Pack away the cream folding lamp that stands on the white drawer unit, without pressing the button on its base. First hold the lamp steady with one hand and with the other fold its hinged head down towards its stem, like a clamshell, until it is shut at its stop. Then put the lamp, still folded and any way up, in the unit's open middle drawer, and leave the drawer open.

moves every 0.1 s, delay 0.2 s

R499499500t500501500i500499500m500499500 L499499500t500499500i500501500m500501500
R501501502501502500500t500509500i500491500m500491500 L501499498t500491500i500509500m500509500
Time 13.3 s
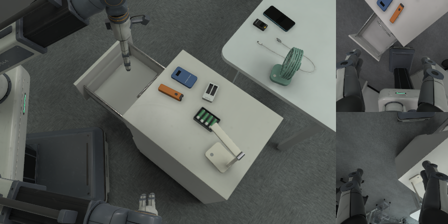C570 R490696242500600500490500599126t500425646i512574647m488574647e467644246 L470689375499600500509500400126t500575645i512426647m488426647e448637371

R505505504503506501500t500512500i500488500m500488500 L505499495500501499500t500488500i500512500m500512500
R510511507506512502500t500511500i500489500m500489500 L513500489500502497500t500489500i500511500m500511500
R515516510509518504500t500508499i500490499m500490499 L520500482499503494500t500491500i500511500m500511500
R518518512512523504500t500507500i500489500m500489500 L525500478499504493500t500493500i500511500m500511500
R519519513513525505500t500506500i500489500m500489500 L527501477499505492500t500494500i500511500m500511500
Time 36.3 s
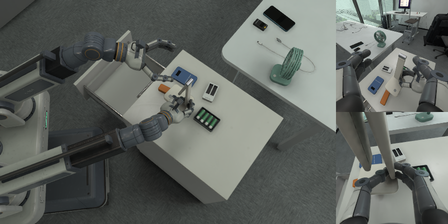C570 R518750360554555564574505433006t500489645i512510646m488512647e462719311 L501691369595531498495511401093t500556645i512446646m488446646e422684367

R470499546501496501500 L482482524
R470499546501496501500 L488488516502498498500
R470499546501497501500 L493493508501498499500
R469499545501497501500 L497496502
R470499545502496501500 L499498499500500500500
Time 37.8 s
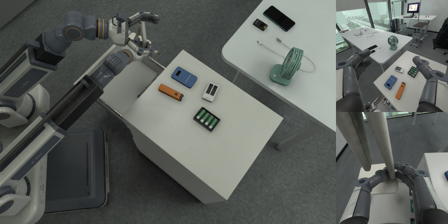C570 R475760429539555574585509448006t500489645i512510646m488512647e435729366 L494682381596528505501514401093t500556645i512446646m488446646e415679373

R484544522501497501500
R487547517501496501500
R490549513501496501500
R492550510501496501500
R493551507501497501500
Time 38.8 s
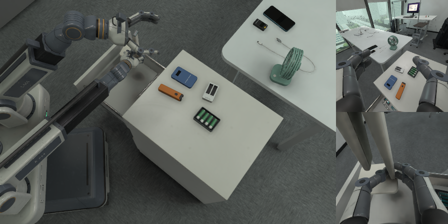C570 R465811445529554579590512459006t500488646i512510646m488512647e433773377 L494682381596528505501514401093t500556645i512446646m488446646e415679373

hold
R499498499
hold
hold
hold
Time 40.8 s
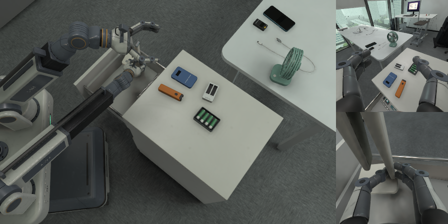C570 R465832445528554579591512460006t500488646i512510646m488512646e434790377 L494698381596528505501514401093t500556645i512446646m488446646e415694372

R500519499e500521499 L499519499e500521500
R500519499e500521500 L499519499e500521500
R500520499e500522500 L499521499e500523500
R499520499e499522500 L499522499e500523500
R499517499e499519500 L500518499e500519500
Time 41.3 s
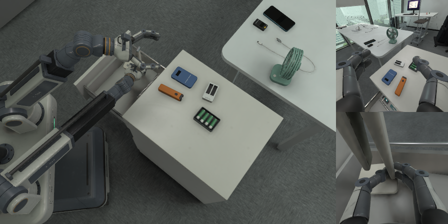C570 R465842445528554579591512460006t500488646i512510646m488512646e434801377 L494708381596528505501514401093t500556645i512446646m488446646e415705372

R500514500e499517500 L500515499e501517500
R500512500e500515500 L499513499e500516500
R500507499e499510500 L499508499e501511499
hold
hold
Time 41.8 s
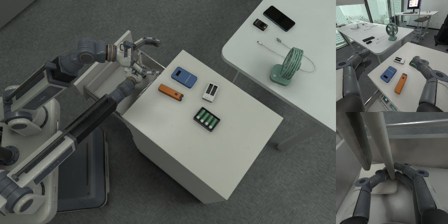C570 R465851445528554579591512460006t500488646i512510646m488512646e434810377 L494716381596528505501514401093t500556645i512446646m488446646e415713372

hold
L499500499
hold
R499499500
R499501500499500499500
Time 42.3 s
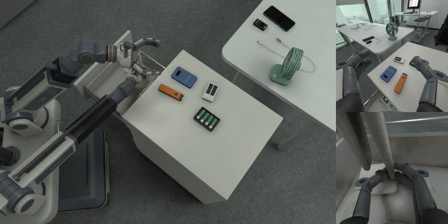C570 R465850445528554579591512460006t500488646i512510646m488512646e434810377 L494716381596528505501514401093t500556645i512446646m488446646e415713372

R499503500
R499503499498500499500t500531481i500479490
R499503499499500499500
R499503499
R500504499500500500500
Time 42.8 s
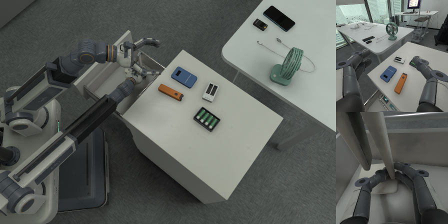C570 R465853445529556578591509459006t500488646i512510646m488512646e433811378 L494716381596528505501514401093t500556645i512446646m488446646e415713372

R500497499
hold
hold
hold
hold
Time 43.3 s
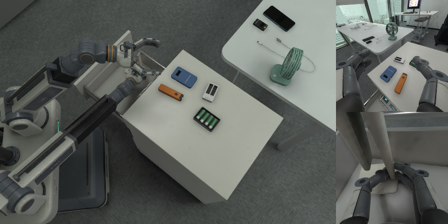C570 R465853445529556578591509459006t500488646i512510646m488512646e433811378 L494717381596528505501514401093t500556645i512446646m488446646e415714372

hold
R499498500t500524487i500484493m500480490
Rt500509496i500494498m500493497
R500498500500500500500t500499500i500501500m500501500
Rt500498500i500502500m500502500
Rt500497500i500503500m500503500
R499499499t500497500i500504500m500504500
Rt500488499i500512500m500511500
Rt500481499i500520500m500518500
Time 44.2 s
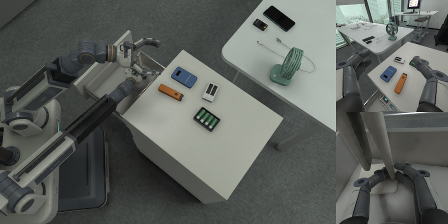C570 R465853445529556578591509459012t500485646i512513646m488515647e433811378 L494716381596528505501514401093t500556645i512446646m488446646e415714372

Rt500476499i500525500m500524500
Rm500518500
Rt500490500i500511500
hold
hold
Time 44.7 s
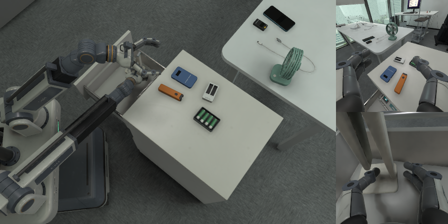C570 R465853445529556578591509459060t500460645i512538647m488538647e433811378 L494716381596528505501514401093t500556645i512446646m488446646e415714372

R499497497
R497495492
R495492485
R492487479
R491478475
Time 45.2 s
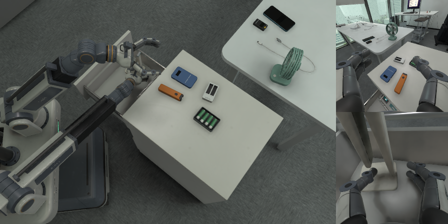C570 R464852442529556578591509459065t500458645i512540647m488540647e432810375 L494716381596528505501514401093t500556645i512446646m488446646e415714372

R491468473
R492458475
R492451478
R493448481
R494448483
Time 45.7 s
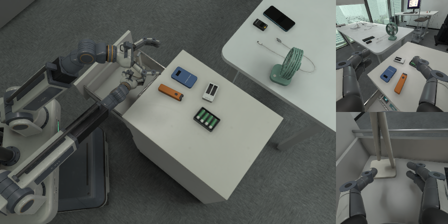C570 R459835430529556578591509459065t500458645i512540647m488540647e426795362 L494716381596528505501514401093t500556645i512446646m488446646e415714372

R495452486
R495458488
R496469491
R498481494
R499491497
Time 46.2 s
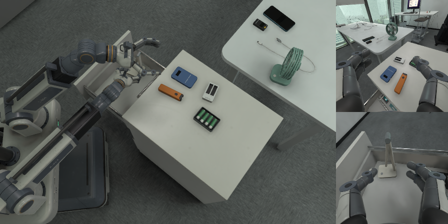C570 R456812422529556578591509459065t500458645i512540647m488540647e423776355 L494716381596528505501514401093t500556645i512446646m488446646e415714372

hold
hold
hold
hold
hold
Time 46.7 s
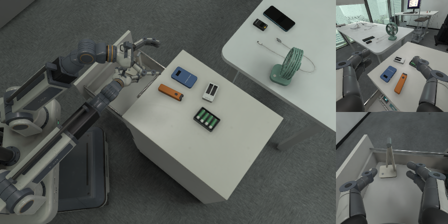C570 R456810422529556578591509459065t500458645i512540647m488540647e423775355 L494716381596528505501514401093t500556645i512446646m488446646e415714372

hold
hold
hold
hold
hold
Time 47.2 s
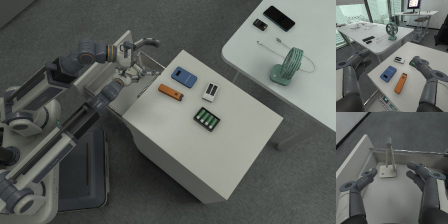C570 R456811422529556578591509459065t500458645i512540647m488540647e423775355 L494716381596528505501514401093t500556645i512446646m488446646e415714372

done
